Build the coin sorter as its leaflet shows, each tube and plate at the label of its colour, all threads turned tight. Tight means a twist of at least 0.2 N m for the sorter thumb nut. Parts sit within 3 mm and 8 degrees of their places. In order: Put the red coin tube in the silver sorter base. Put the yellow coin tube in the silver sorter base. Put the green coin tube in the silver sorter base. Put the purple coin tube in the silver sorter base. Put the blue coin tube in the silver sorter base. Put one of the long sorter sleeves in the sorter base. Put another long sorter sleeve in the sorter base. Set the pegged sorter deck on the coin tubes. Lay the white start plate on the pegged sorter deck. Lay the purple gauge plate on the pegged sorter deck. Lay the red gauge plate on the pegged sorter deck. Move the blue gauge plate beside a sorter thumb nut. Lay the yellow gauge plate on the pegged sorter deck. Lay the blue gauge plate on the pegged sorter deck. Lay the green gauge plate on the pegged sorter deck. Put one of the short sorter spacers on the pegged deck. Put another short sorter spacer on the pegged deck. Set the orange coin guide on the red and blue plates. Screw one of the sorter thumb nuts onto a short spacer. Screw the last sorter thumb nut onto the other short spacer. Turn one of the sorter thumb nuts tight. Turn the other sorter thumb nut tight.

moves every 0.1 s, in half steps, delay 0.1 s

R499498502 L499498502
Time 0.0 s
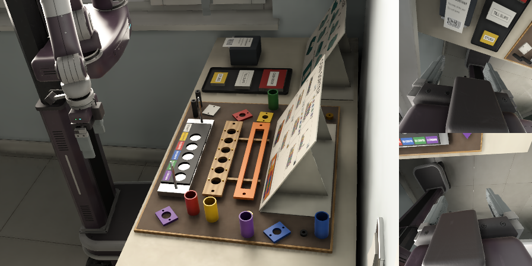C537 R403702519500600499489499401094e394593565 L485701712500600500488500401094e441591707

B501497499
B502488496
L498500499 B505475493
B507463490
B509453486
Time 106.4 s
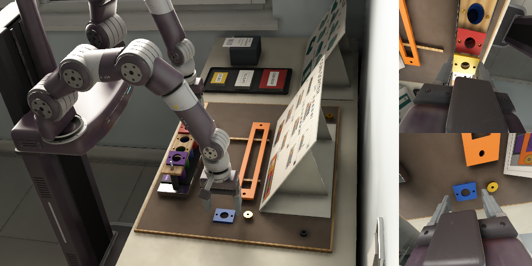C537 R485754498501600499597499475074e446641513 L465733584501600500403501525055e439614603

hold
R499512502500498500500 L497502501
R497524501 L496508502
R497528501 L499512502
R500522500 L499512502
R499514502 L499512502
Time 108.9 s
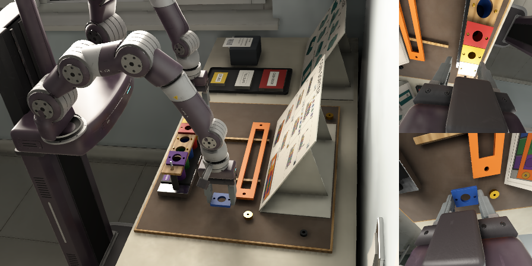C537 R484751507501600499597499476056e446638518 L471728587501600499402501522062e439612606

R491442594 L597520553497456491500
R486444595 L599522554496448488500
R474448594 L596522554496444488500
R462452593 L596522554496442488500
R452460591 L596524554495442487500
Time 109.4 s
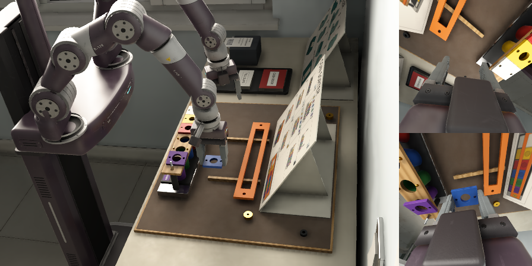C537 R480736532501600499597499476056e439624534 L497733601509600498403508478073e452619613

R444466588 L599524554492442487500
R436472585 L599522554490442486500
R433476580 L597522553490444486500
R438488569 L597522553489444488500
R451504554 L598522548486444488500
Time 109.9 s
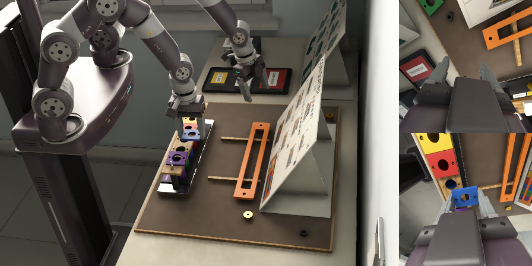C537 R465729555501600499597498476056e428614547 L523740616520598497428513432073e464630621

R471518531 L603526534486444488500
R486526513 L608528516486444488500
R494520501 L604530490484446489500
L600530467484448489500
L592528452488460489500
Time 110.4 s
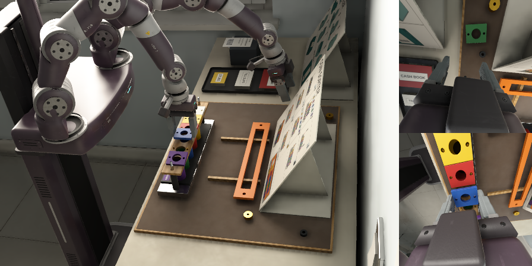C537 R460733561501600500597499476056e427615552 L551747620529596496471505405073e476649626

L580526448491472492500
L554522460495484494500
L530518474
L512508486
hold
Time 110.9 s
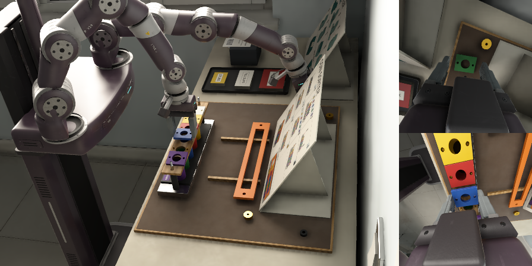C537 R460733561501600500597499476056e427615552 L566753611533594496488500401073e482673621

hold
hold
hold
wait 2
L494496498
hold
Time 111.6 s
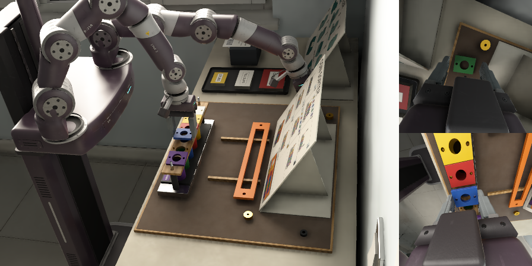C537 R460733561500600500597499476056e427615552 L566753611534594496488500401073e482674620

hold
hold
hold
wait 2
R498504499 L497510501
R497508498501502498500 L497522501
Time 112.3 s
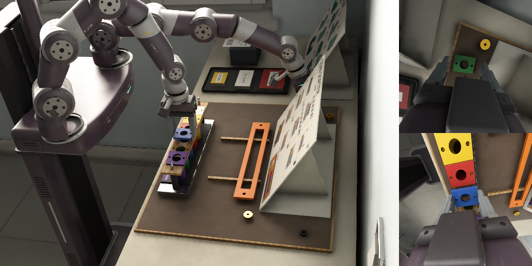C537 R460733561501600500597499476056e427615552 L566753611534594496488500401073e482673620

R497512498 L496528499
R498512499 L497522498
R498512499 L497512498
R498508499 L497502501
R498504499
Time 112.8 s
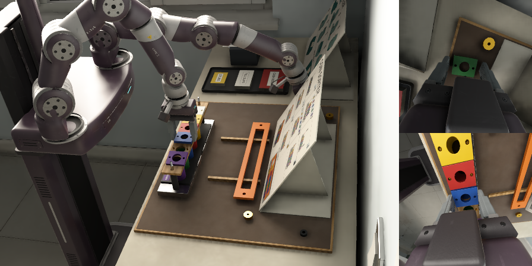C537 R460737561501600500597499475056e429617552 L566759611534594496488500401073e482680620

hold
hold
L497498498500500500475
hold
hold
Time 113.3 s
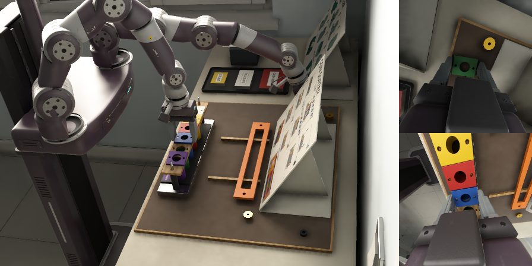C537 R460737561501600500597499475056e429617552 L566759611534594496488500401055e482680620

L497496501
hold
hold
L496496499500500500490
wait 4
R497498501500500500510
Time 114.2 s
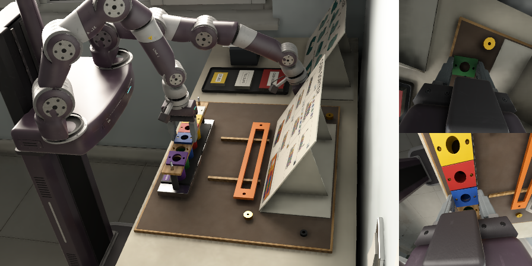C537 R460737561501600500597499475056e429617552 L566759611534594496488500401055e482680620

R498496499500500500507
R498484499 L493484500
R499470494 L484470501
R505456479 L457462509500504500500
R516452460501504498500 L425462516500512500500
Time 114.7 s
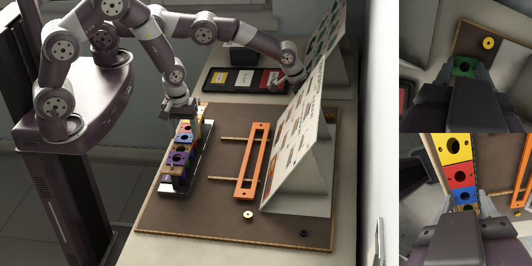C537 R460734560501600500597499475063e428615551 L565757611534594496488500401055e482674620

R528472434502510494500 L403460521500524500500
R538498414502518489474 L393460521501534503500
R545514403503526485500 L390462514501540503500
R549518400503532482500 L391464503501544503500
R548518399504536481500 L391466485501546503500
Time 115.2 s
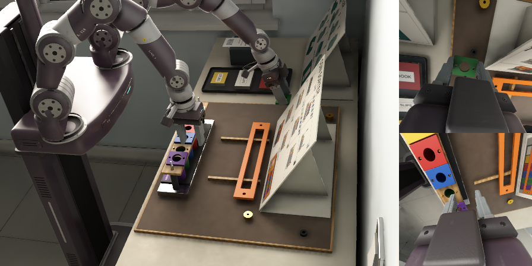C537 R469729542508600502593494463037e427613540 L541747616534593488466501406055e473644625

R547518401506536480500 L392466469499548504500
R548518399508536478500 L397470448498548503500
R548518399509534480500 L405474434499548502500
R548518399509534480500 L411478424499548502500
R549518400511534481500 L416480418499548502500
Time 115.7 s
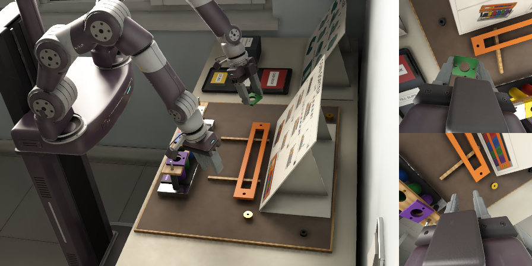C537 R482734516525597505574484435037e431620523 L514739606525594476430501428055e457631624

R554518404513534482500 L417480416499548502500
R561520411514534480500 L417480416499548502500
R572522421515534481500 L419480417499548502500
R582524430515532481500 L417480416499548502500
R591524442516532480500 L419480417499548502500
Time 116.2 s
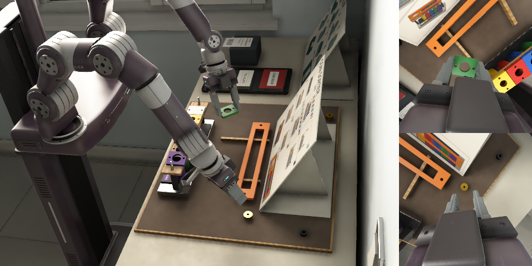C537 R498740492542591507548484414037e434634509 L492734585513594469407501463055e445625616

R597526451518532481500 L418480419498548503500
R603526464520530482500 L418478419496548502500
R604526472520528482500 L418478419497548501500
R599524476515522486500 L416480420499544502500
R590522479510514490500 L418482422499536502500
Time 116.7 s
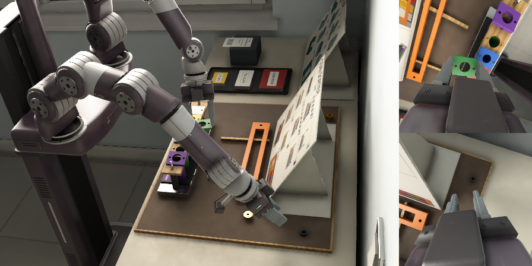C537 R523747479557582508522495402037e444656501 L471729563499594466400501505055e436621607

R562520487505508493500 L428490431499526502500
R535516495 L444502444497516501500
R516508499 L465516466
L485526487
L495518497499500502500
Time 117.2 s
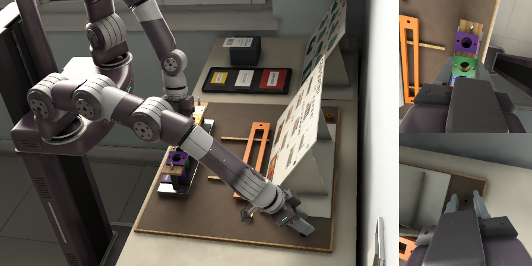C537 R538752475561579508515499401037e449673500 L455729547492594467403501525055e430621599

hold
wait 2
L499498502
hold
R497496505 L502498504
hold
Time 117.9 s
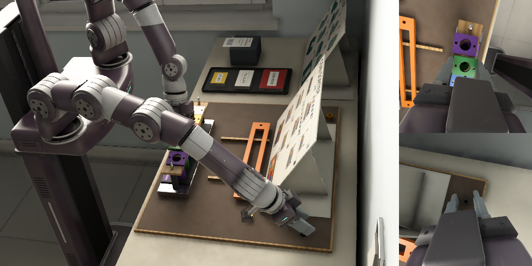C537 R538752475561579508515499401037e449673500 L455732547491594467403500525055e431623598

hold
hold
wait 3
R497510505 L499504504498500499500
R497524505 L501510506
R497528505 L501512506499500497500
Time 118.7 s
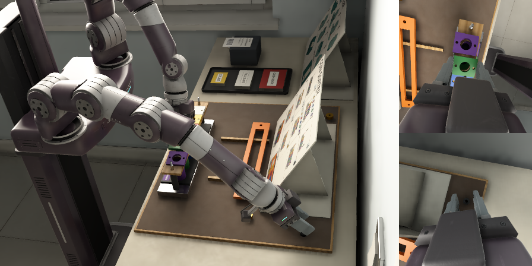C537 R538753476561579508515499401037e449673500 L455732547492594466403500525055e431623598

R496524502 L499512504
R496514502 L499510502
L499510502
hold
hold
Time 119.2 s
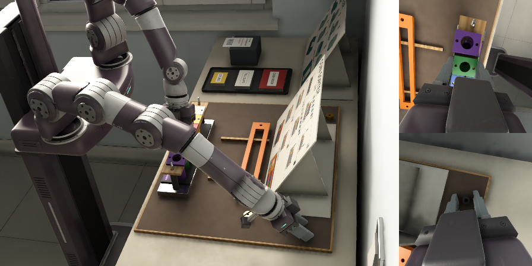C537 R537758476561579508515499401037e449678500 L455736547493594466403501525055e432626597

hold
R499498502500500500476
hold
hold
hold
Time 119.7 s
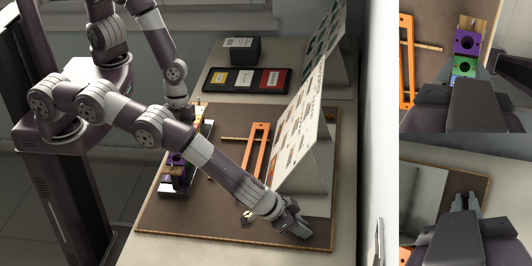C537 R537758476561579508515499401018e449679500 L455736547493594466403501525055e432626597

hold
R498496503500500500492
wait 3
L498498503500500500510
R497494501 L498496503500500500508
R493484503 L500488507
R485472507 L503478517
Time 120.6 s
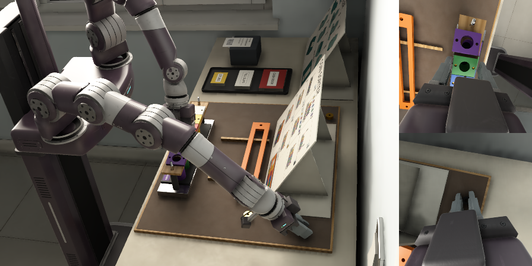C537 R537758476561579508515499401018e449678500 L455735548492594466403501525063e432626598

R458464515500494500500 L513470541501496498500
R428462523500486500500 L525466566504488498473
R408462531500474500500 L540468583507478497500
R399462537502464501500 L556478587509470497500
R396462538502460501500e461426485 L574496580511464495500e509490518
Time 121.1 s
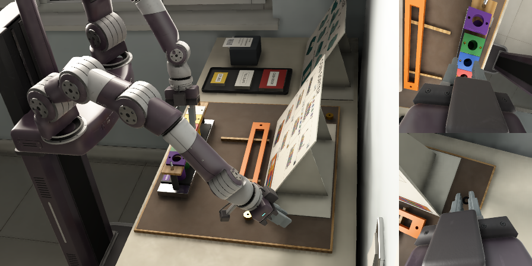C537 R522749481560578516527498404018e443661500 L462728562498595469401502514036e431619606

R398464542502458501500 L586510572510460492500
R399464547502456501500 L593518566507458493500
R399464554502454501500 L593522566506458495500
R404462562502454501500 L594520565505458493500
R406464566501456503500 L594520565502458494500
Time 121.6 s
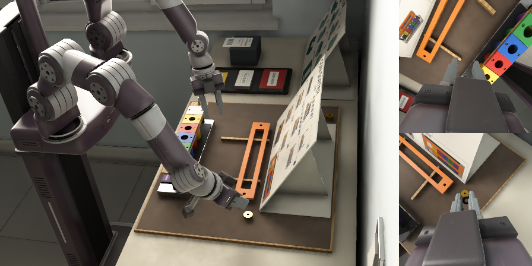C537 R495740492550579537561498421018e431643498 L486731580511597476403506478036e439620612

R409466571501456503500 L595520563499460494500
R412466575502454501500 L593520562496460495500
R412466578502454501500 L594520560495458497500
R412466578502456501500 L596520559492458497500
R414466579502458501500 L594522558491460499500
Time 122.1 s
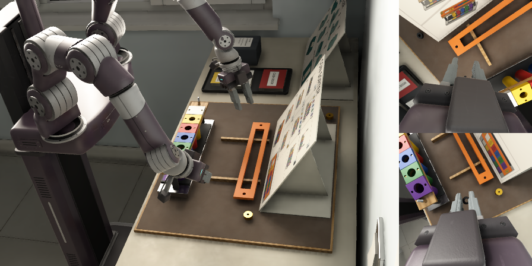C537 R469730513530579553588498453018e421628506 L513737598522595479420506441036e456630619

R416468576502460501500 L595522556491460499500
R423470569501468503500 L596520554491464499500
R434476557501480503500 L595520553493470500500
R458492536502490501500 L591524544496482499500
R477506518 L586528528497492498500
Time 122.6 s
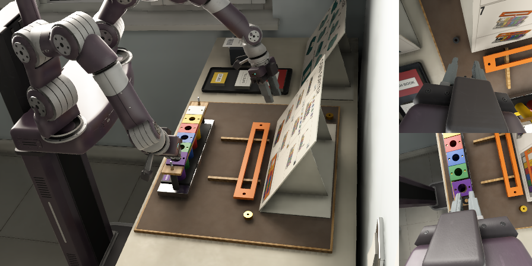C537 R453724528517579558597498474018e414620514 L536742611526594479438500421036e467641625

R491508506 L572536494499496497500
L556542465
L535536463
L517524475
L506510487
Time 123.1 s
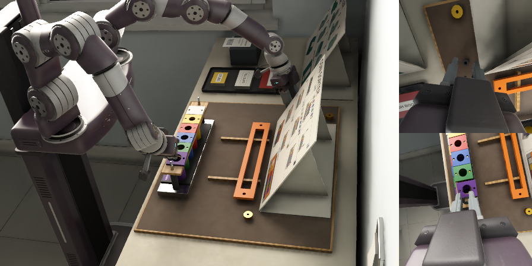C537 R451726530516579559597499475018e413620514 L551752607527594480440500420036e477659624

hold
hold
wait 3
R498500499
hold
L498498499
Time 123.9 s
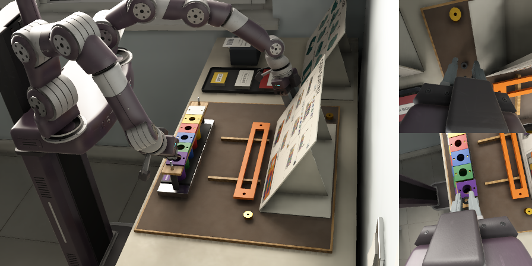C537 R451726529516579559597499475018e413620514 L552753606528594480440500420036e478661623

hold
hold
L497498501
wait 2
R497502498 L496512502
R496504495e501504498 L496524502e510514500
R496506495499500502500 L496528502
R497506498 L499524502
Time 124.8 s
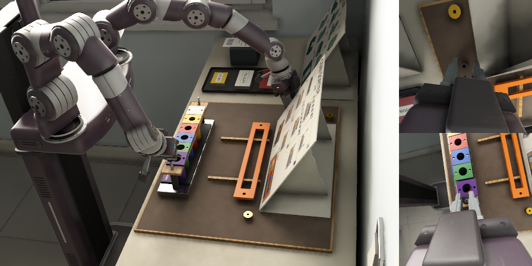C537 R451727529516579559597499475018e413621514 L551756606528594480440500420036e478663623

R497508501 L497514501
R497512501
R497522501
R497530501
R499528502
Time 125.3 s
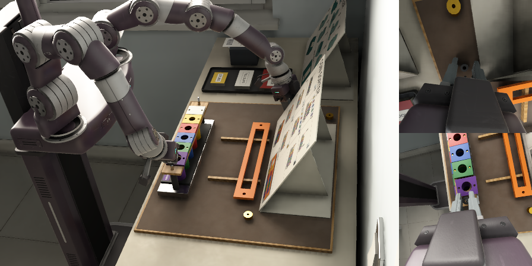C537 R451730528515579559597500475018e415623513 L551759606528594480440500420036e479665623

R497524501
R497514501
hold
R498498499500500500504
L498498499500500500476
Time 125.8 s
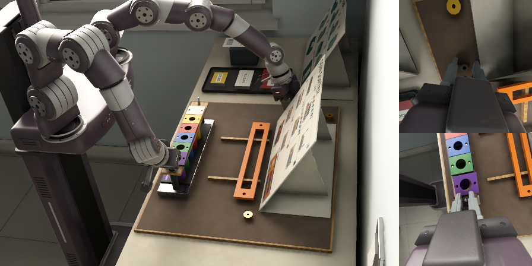C537 R451735529515579559597500475017e417627511 L551759606528594480440500420036e479665623

hold
hold
hold
L499498502
L499498502500500500493
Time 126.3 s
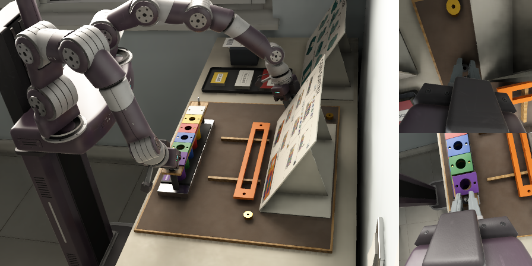C537 R451735528515579559597500475017e417627511 L551759606528594480440500420017e479665623

L497498501500500500504
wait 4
R497498501500500500510
R498496499500500500508 L497496501
R498484499 L493482503
R499468502 L487468505500494500500
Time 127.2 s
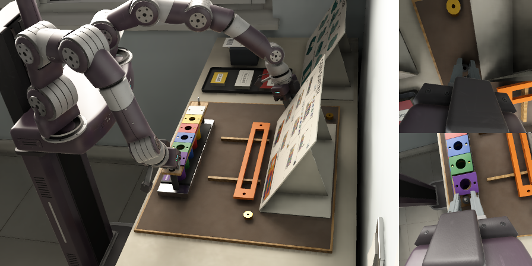C537 R451735528515579559597500475025e417627511 L551759606528594480440500420017e479665623

R510448507 L462456513500474500500
R524436514 L438452520500454500500
R546456522492500502500 L427450525500438500500
R563488529485500504540 L424452525499428502500
R575514532479500505540 L425456524501426503500
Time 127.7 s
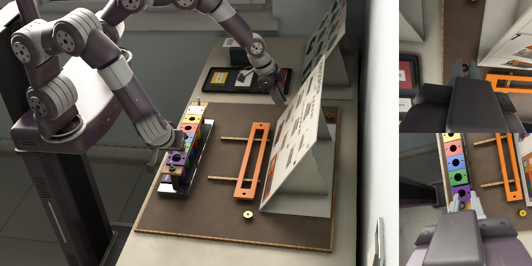C537 R458724532515582555597500475025e415619517 L538747611534593491473500404017e472646622

R578530532475500505540 L428458523501428503500
R579540533471500507518 L425458521501426503500
R581544534468500507500 L416456520500422500500
R585546535467500506500 L409456515502420501500
R587544533467502506500 L404460509502420501500
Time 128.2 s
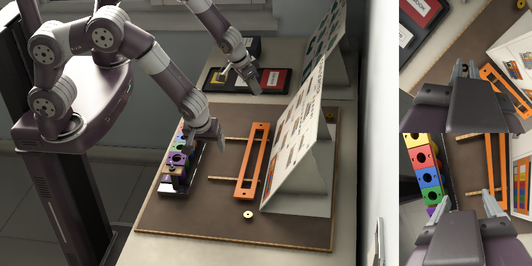C537 R480733541508594533597501476076e430624527 L518736616532594513541499409017e457630618

R588544534467502506500 L399464498502438501500
R588546534467500506500 L394468488502466501500
R585544535471500504500 L391472478
R579540533474500502500 L390474473501496503500
R561532525482500502500 L397478470
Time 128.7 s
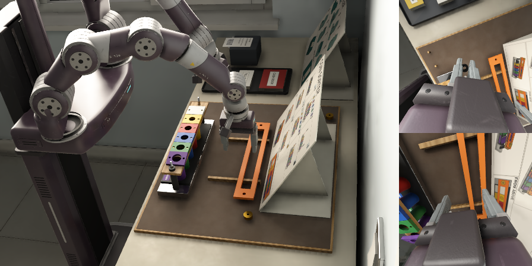C537 R503744550501600506597500475076e448641542 L491728614526593524571499429017e437621616

R537526516 L406482471
R519518508497500498500 L430492478
L457506488
L482512495499500502500
hold
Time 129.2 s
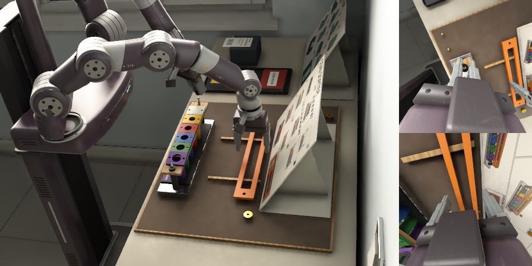C537 R511749553501600499597499475076e453653547 L473727608525594524571499430017e424617616

hold
hold
hold
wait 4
R497506501 L496504499
R496518499 L494510498e509504494
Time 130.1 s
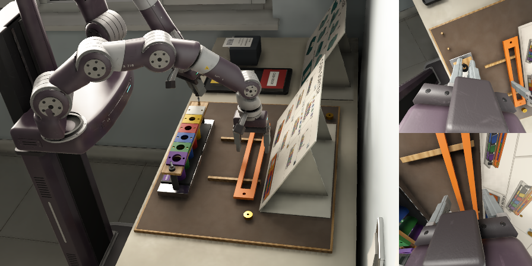C537 R511749553501600499597499475076e453653547 L473727608524594524571499430017e424617616

R496530499 L496512499e513504492
R498534499 L498514499e516504491
R497530501 L498522499e521510488
R497520501 L498528499e524514487
L496528499e521516488
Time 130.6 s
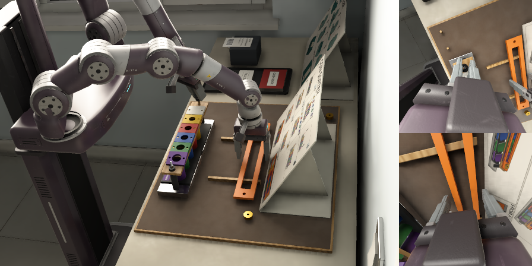C537 R511757553501600499597499475076e455659547 L473733608524594524571500430017e429619613

R498502499 L496522499e516514491
R498498499 L496512499e511508495
L496504499e507502497
Le504500501
R497498501500500500473
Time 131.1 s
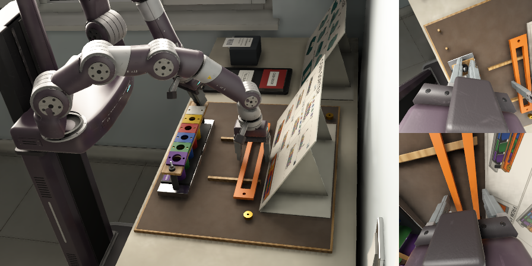C537 R511758553501600499597499475076e455659547 L473736608525594524571499430017e430621611

hold
hold
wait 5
R497496498
hold
hold
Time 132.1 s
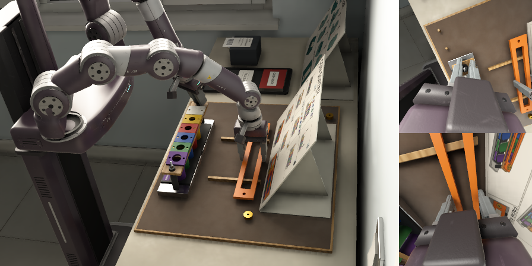C537 R511758553501600499597499475057e455659547 L472736608525594524571499430017e430621611

hold
L496498499500500500510
L497496501500500500509
L503488502
R498496499 L513480506
R497484501 L537474521
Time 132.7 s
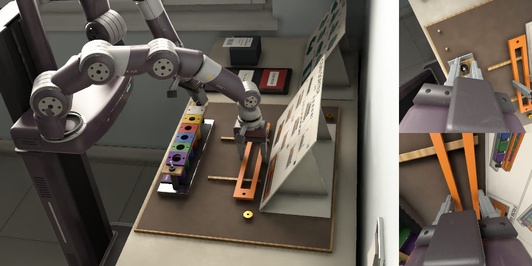C537 R510758553501600499597499475057e455659547 L473735608525594524571499430026e430620612

R492468502 L563472532498498499517
R474450506 L583470535492488494500
R453438511e486464503 L595468532484476489500e551486521
R430436517 L604470518475464483500
R414440523 L609478505468454480500
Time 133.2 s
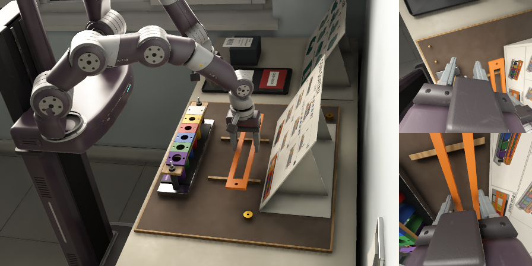C537 R504747555501600499597499475057e450649547 L493728616526595519579490439043e439616616

R406444523 L611488494463450479500
R408446524 L612498490460450480500
R408446524 L611516491458450480500
R409446522 L605530495455450484500
R416452520 L596536498456454486500
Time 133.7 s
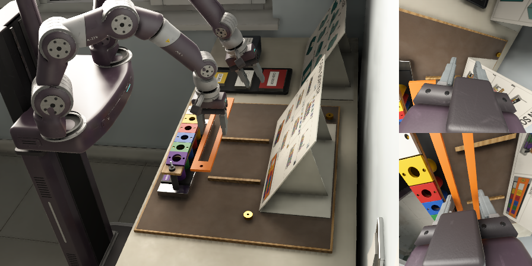C537 R481733561502600499597498475057e433628550 L522729615537593499592464488043e454621621

R423456520e459438506 L588536500459458486500e533580523
R433466517e470446508 L586538499455458488500e522594528
R442482513 L592542498446456490500
R459500510 L601542492441456491500
R477516506 L603540484438456491500
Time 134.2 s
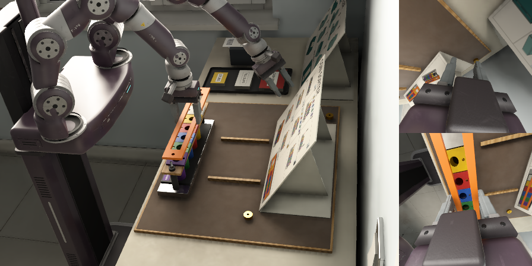C537 R463725566502600500597498475057e421614552 L547740615548585477583463541043e466643628

R490520500 L600534467436458494500
L597524451435462496500
L588516439445470496500
L577512434461480497500
L558508445475488497500
